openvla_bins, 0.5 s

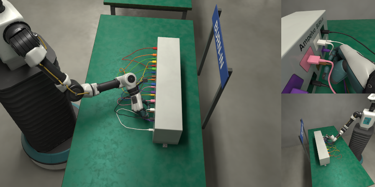R 49 109 1518, 62 54 57, -17 80 -57, 11, tips 18 28 106, 17 66 108, 6 43 74, -10 40 66, -22 40 59. Base. Camera 1344, 3 -57 -82

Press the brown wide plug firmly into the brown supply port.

103 119 119 127 131 133 21 127 129 128 128 127 128 128 128 128 128 128 128 128 128 128 128 128 128
